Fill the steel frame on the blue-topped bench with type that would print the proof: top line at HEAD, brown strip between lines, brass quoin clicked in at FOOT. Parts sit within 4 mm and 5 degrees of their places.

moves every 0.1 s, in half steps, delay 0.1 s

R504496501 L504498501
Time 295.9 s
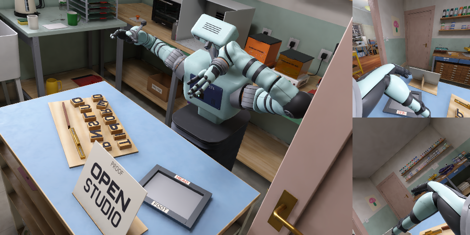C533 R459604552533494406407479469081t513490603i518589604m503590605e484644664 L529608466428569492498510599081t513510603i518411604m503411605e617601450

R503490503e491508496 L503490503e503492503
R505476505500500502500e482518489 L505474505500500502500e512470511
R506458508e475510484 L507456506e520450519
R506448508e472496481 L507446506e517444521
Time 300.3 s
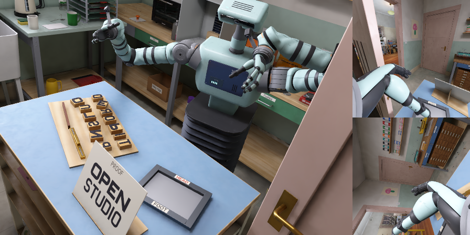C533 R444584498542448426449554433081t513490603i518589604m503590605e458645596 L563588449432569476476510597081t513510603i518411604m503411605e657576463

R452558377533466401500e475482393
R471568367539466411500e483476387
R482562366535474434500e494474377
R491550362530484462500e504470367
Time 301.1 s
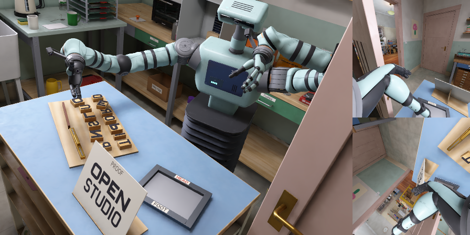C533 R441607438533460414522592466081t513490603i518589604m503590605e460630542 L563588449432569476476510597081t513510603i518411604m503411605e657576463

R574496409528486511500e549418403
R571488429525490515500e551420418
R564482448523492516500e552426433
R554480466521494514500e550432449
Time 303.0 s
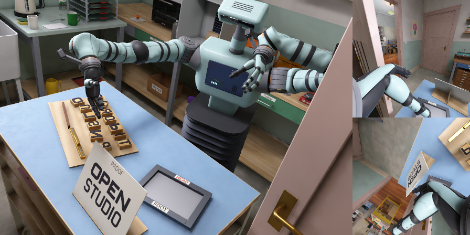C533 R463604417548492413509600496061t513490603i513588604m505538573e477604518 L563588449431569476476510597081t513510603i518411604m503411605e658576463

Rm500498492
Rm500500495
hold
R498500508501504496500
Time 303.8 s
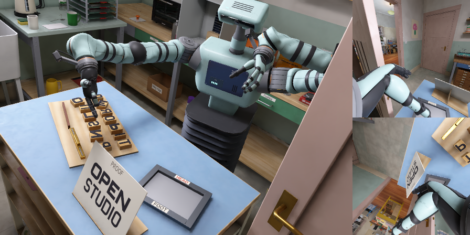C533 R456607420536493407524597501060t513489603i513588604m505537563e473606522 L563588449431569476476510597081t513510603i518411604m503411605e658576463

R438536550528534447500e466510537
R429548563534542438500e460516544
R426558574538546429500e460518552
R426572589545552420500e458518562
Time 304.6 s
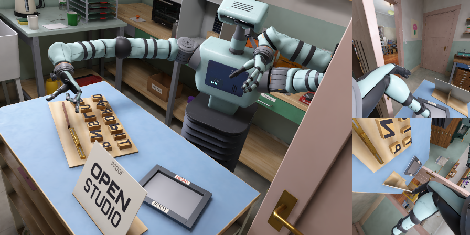C533 R422639458482553417598509484060t513489603i513588604m505537563e454613552 L563588449431569476476510597081t513510603i518411604m503411605e658576463

R452586653559576387500e478506589
R458574659557578386500e486498589
R464560660553580385500e495492587
R465544656546582388500e499490580
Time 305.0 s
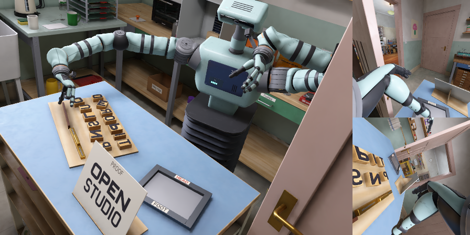C533 R413658494508589454550457425060t513489603i513588604m505537563e450612574 L563588449431569476476510597081t513510603i518411604m503411605e658576463

R467532648539582394500e505486578
R469522641530580402500e509480572 Le500502498
R472512629524576413500e513478565
R473504615516568426500e512480552
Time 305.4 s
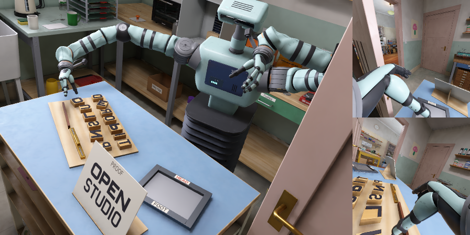C533 R406664526548577457465471411060t513489603i513588604m505537563e452607591 L563588449431569476476510597081t513510603i518411604m503411605e658576463

R477498599509558438500
R480496582506548452500
R487496561504536466500
R493494537503522480500
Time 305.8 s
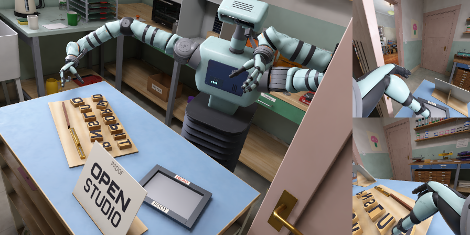C533 R401663544555559440428497431060t513489603i513588604m505537563e455603599 L563588449431569476476510597081t513510603i518411604m503411605e658576463

R498494516500510492500
R501496502500502498500
hold
hold
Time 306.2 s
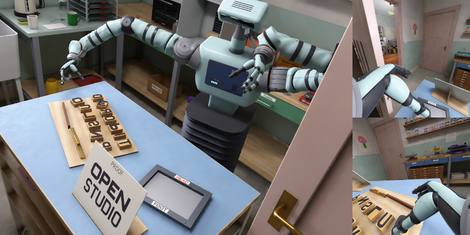C533 R401663546554557438425500434060t513489603i513588604m505537563e455603600 L563588449431569476476510597081t513510603i518411604m503411605e658576463

R504496501
hold
hold
R506492501
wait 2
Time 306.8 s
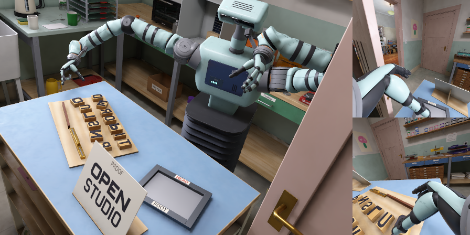C533 R401663546554557438425500434060t513489603i513588604m505537563e456602601 L563588449431569476476510597081t513510603i518411604m503411605e658576463

R504496501
hold
Rt500501501i500498501
R502508500t500507501i500493501
R502524500t500511501i500488501
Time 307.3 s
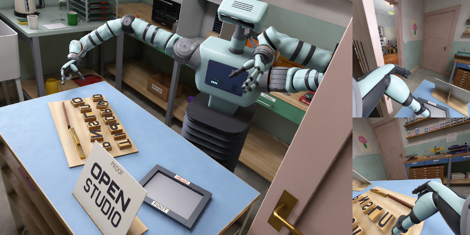C533 R401664546554557438425500434058t513491604i513585605m505537563e456603600 L563588449431569476476510597081t513510603i518411604m503411605e658576463

R504540501t500512501i500492500
R504552501
R502548500t500501500
R502536500t500499499i500494500m500500499
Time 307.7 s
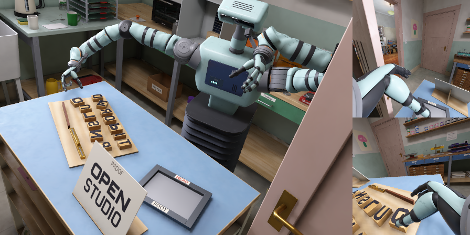C533 R401674546555557438425500434042t513502605i513577605m505537563e453610597 L563588449432569476476510597081t513510603i518411604m503411605e658576463

R504518501t500498499i500498500m501500500
Rt500501499m501500500
Rt500502499m500500501
Rt499500500i500499500m499500500
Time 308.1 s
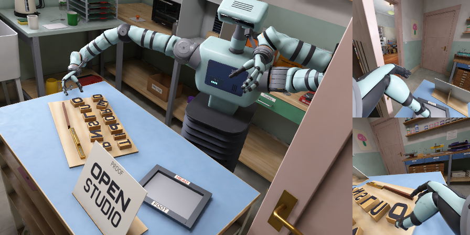C533 R401677546554557438425500434040t513502604i513574605m506537563e453612596 L563588449431569476476510597081t513510603i518411604m503411605e658576463

Rt500502500i499500500
hold
R502496500t500502500i500501500
R500496500
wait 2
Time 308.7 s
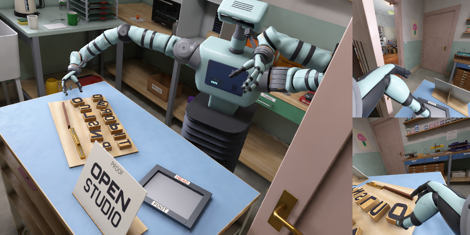C533 R401677546554557438425500434039t513504604i513575605m505537562e453612596 L563588449431569476476510597081t513510603i518411604m503411605e658576463

R513502491
R524510479
R527516474
R525520475t500502500i500497500
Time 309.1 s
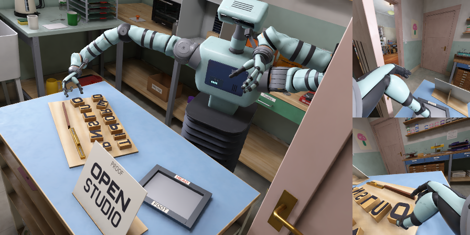C533 R404679543554557438425500434039t513504604i513575605m505537562e453611596 L563588449431569476476510597081t513510603i518411604m503411605e658576463

R516522485t500504500i500495500
R509520496t500504500i500495500e495512486
R504510499t500504500i500495500
Rt500504500i500495500
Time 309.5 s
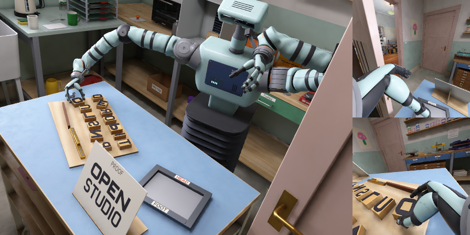C533 R407684540554557438425500434034t513507604i513570605m505537562e453613594 L563588449432569476476510597081t513510603i518411604m503411605e657576463

R502496500t500504500i500495500
Rt500501500i500498500
Rt500507500i500493500m501500498
Rt500512499i501488499m501500497
R504494501t500514499i501487498
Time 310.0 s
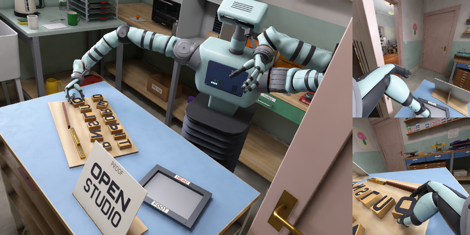C533 R407685540554557438425500434031t513508605i513568605m505537562e452613594 L563588449431569476476510597081t513510603i518411604m503411605e658576463

R504480501t501515498i502485497m500500497
R504462499t501515498m500500497
R515448489500498500500i501486498
R529442476500496500500m500500497
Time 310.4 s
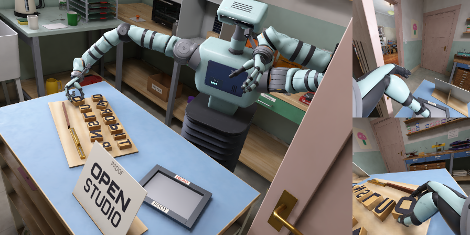C533 R407680539554557439425500434030t512509604i513566605m505537558e454608597 L563588449432569476476510597081t513510603i518411604m503411605e658576463

R550454457500494500500
R569474439498490500500
R578488429498488500500m500500498
R578494427500490500500
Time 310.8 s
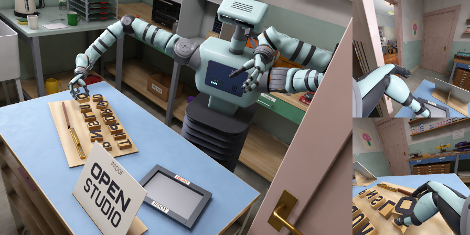C533 R419672528558557441429500430030t513509604i512567605m505537555e456601600 L563588449431569476476510597081t513510603i518411604m503411605e658576463

R580498429500490500500
R580496429500488500500m500501498
R580496429500488500500
R579496431500490500500
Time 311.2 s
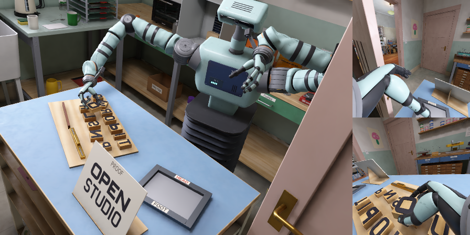C533 R436672512562557446435500424030t513509604i512567605m506537553e455601598 L563588449432569476476510597081t513510603i518411604m503411605e657576463

R577496431500490500500
R578496429498490500500e487512460
R580498429500490500500
R580498429500490500500
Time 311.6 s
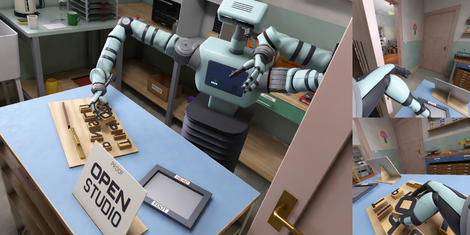C533 R453672496566557451441500420030t513509604i512567605m506538552e453604590 L563588449432569476476510597081t513510603i518411604m503411605e657576463

R580498429500490500500
R579496431500492500500
R579496431500492500500
R579498431500494500500
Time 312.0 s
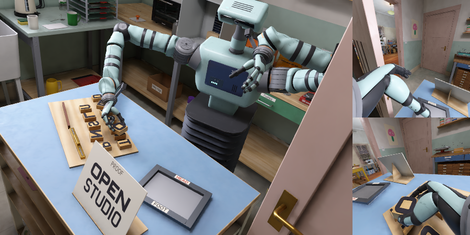C533 R471673480570557456447501416030t513509604i512567605m506538552e451610579 L563588449432569476476510597081t513510603i518411604m503411605e657576463

R578496429498496501500
R577496431498496501500
R577496431500496500500
R579498431
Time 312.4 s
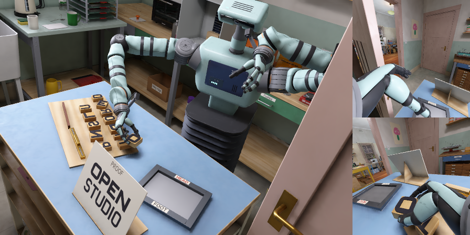C533 R486673466571557459450500413030t513509604i512567605m506538552e451620570 L563588449432569476476510597081t513510603i518411604m503411605e658576463

R577498431
R577498431498500500500
R577498431
R577496431
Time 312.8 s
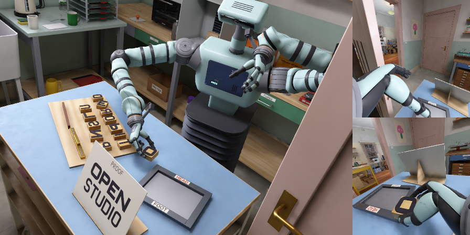C533 R505673448572557461452501412030t513509604i512567605m506538552e457635550 L563588449432569476476510597081t513510603i518411604m503411605e658576463

R578496429e549532418
R578498429
R577498431500500502500
R575500432
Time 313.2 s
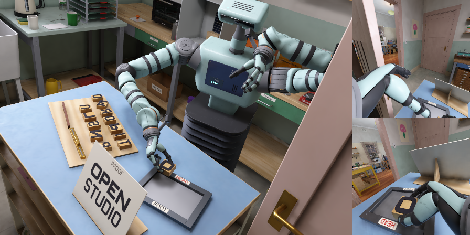C533 R522673432573557461452501412030t513509604i512567605m506538552e469641533 L563588449431569476476510597081t513510603i518411604m503411605e658576463

R569504439
R558510450
R534514469
R516514485
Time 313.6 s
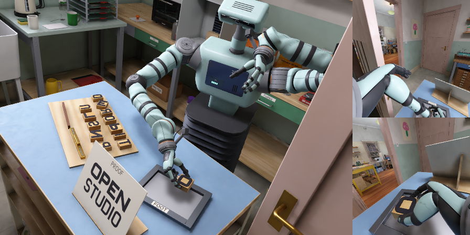C533 R537675420572557461453501412030t513509604i512567605m506538552e481644522 L564588448431569476476510597081t513510603i518411604m503411605e658576463

R505510495
R500504500
R500500500
hold
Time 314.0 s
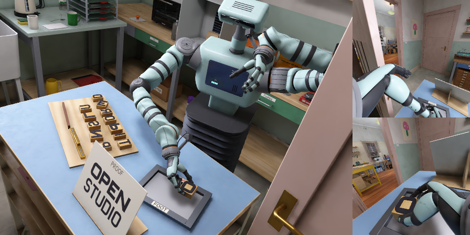C533 R538678418572557461452500412030t513509604i512567605m506538552e483645521 L563588449431569476476510597081t513510603i518411604m503411605e658576463

hold
R499496504
R501496504
R512498503
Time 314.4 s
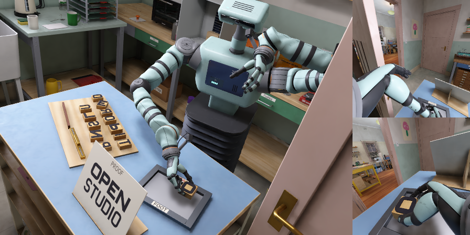C533 R538678418572557461452500412030t513509604i512567605m506538552e483645521 L564588449431569476476510597081t513510603i518411604m503411605e658576463

R524502504e514508493
R528506503e518512492
R528512503498502500500e520518495
R518518502e517518496
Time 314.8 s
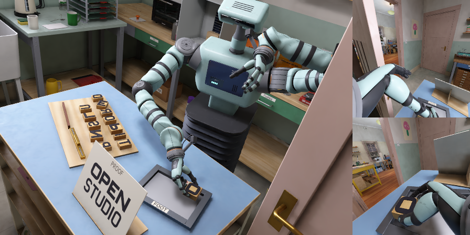C533 R544680418572557460451500413030t513509604i512567605m506538552e486648520 L564588449431569476476510597081t513510603i518411604m503411605e658576463

R508520502500500500500e515514498
R504514501
R506508501t500511499i501489499
R504504501t500504500i500496500
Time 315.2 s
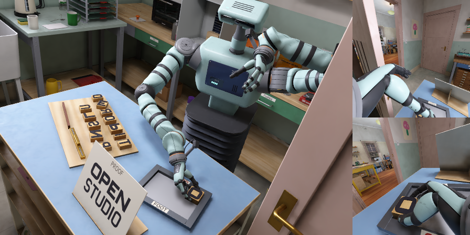C533 R545684417572557460451500413030t513509604i512567605m506538552e489651520 L563588449431569476476510597081t513510603i518411604m503411605e658576463

Rt500499500i500501500
R501500502i500501500
R503500503t499498500i500501500
Rt498497500i500502500
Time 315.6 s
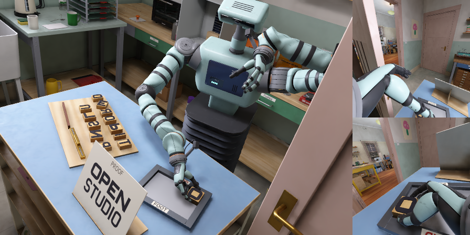C533 R545684417572557460451500413033t514508604i512569605m506538552e489651520 L563588449431569476476510597081t513510603i518411604m503411605e658576463

Rt498495500i501505500m500500502
Rt498495500m500499505
Rt497495500
Rt497496500i500501500m500498505
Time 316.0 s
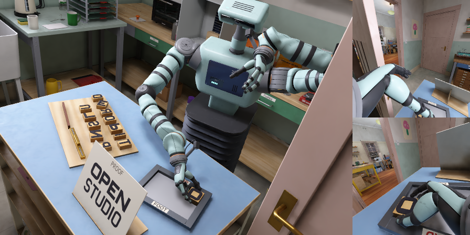C533 R545684417572557460451500413038t514505605i513574605m506537556e489651520 L564588449431569476476510597081t513510603i518411604m503411605e658576463

Rm500498505
R499496504t496497499m500499505
R499482504t496498499m500500505
R497466505m500502504
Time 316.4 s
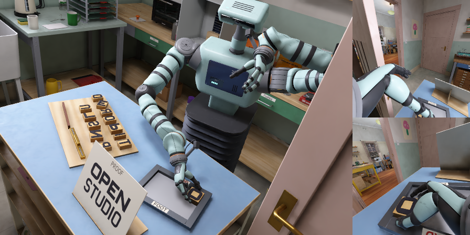C533 R545683418572557460451500413040t512502604i513574605m506535562e489651520 L564588449431569476476510597081t513510603i518411604m503411605e658576463

R480454522t500502500m500501501
R461450542i500501500m500501499
R442464560500500500500t502502501e433480547
R428480573e427482562
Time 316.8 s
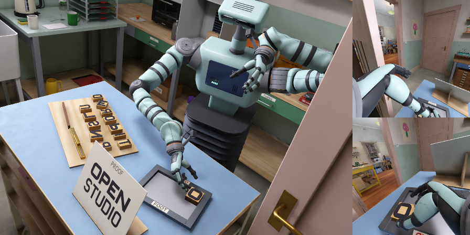C533 R539675423571557459451500413040t511503604i513574605m506537563e482648523 L564588448431569476476510597081t513510603i518411604m503411605e658576463

R423488578500502500500e429484571
R423494578
R425496576502502500500
R425496576502502500500
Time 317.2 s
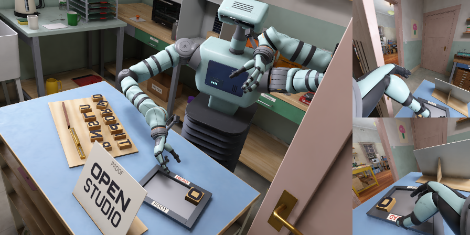C533 R520673442570558458449500414039t513504605i512575605m506537563e463644544 L563588449431569476476510597081t513510603i518411604m503411605e658576463

R425496578500504500500
R425496578500508500500
R425496578502510500500
R425494578502512500500e474462588
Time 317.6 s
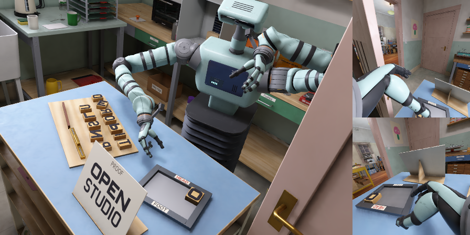C533 R503673459567558454444500417039t513504605i512575605m506537563e455639564 L563588449431569476476510597081t513510603i518411604m503411605e658576463

R425496578500514500500e482462590
R425496578500518500500
R425496578501520502500
R425496578501520502500
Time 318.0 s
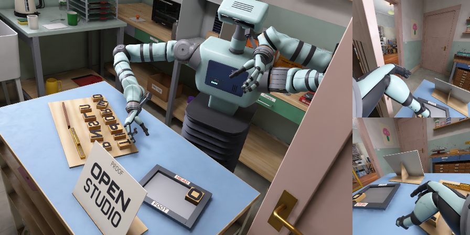C533 R486672475560559446433500426039t513504605i512575605m506537563e452632585 L563588449431569476476510597081t513510603i518411604m503411605e658576463

R425496578500522500500
R427496577500522500500
R427496577500522500500
R429498577500522500500
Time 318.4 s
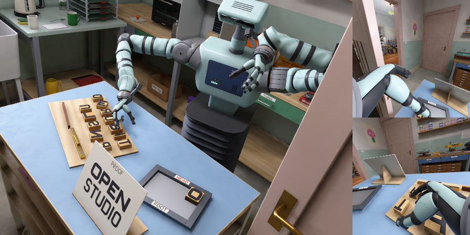C533 R469672492550559437422500438039t513504605i512575605m506537563e455623603 L563588449431569476476510597081t513510603i518411604m503411605e658576463

R436504568500520502500e521474557
R447510557500518502500e519492548
R466514539500512500500e515512531
R483516520500506500500e510522519
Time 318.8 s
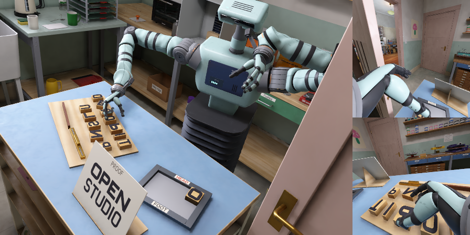C533 R458674504542559431415500448039t513504605i512575605m506537563e460620614 L563588449431569476476510597081t513510603i518411604m503411605e657576463

R492512508e505522505
R499506506502502500500
R501500504
hold
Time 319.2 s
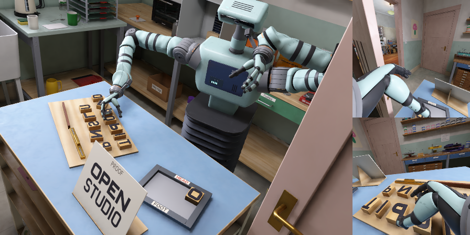C533 R456677505541560431414500449039t513504605i512575605m506537563e460622615 L563588449431569476476510597081t513510603i518411604m503411605e657576463

hold
R509506490
R518514478498502500500
R521520472
R519524474500502500500i500497500
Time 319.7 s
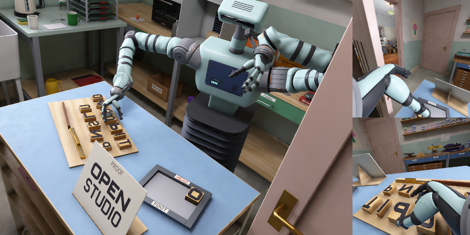C533 R458679502541559430414500450039t513504605i512575605m506537563e460629612 L563588449431569476476510597081t513510603i518411604m503411605e657576463

R513524483t500502500i500495500
R508522494
R506512501t500502500i500495500
Rt500502500i500495500
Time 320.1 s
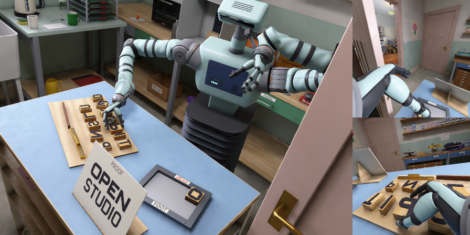C533 R460685498540559430413500450036t513505605i513570605m506537563e460636610 L563588449431569476476510597081t513510603i518411604m503411605e657576463

Rt500502500i500495500
Rt500503500i500495500
Rt500499500i500499500
Rt501505500i501494500m500500499
R502494500t500511499i501489498m500500497
